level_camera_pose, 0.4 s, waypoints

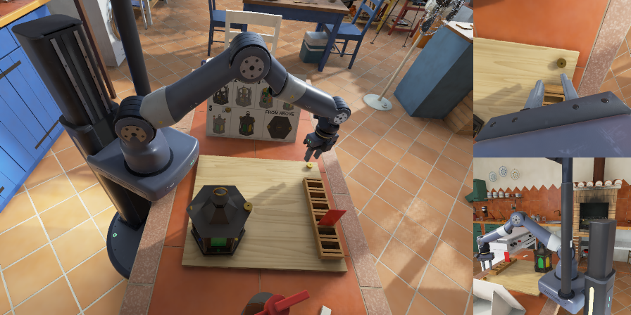R 347 644 585, -1 100 0, 92 1 40, 36. Base. Camera 748, 6 75 66, 100 -8 0
R587661396499600500592501540036 B500500500

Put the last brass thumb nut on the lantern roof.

R592667401499600501585500552036
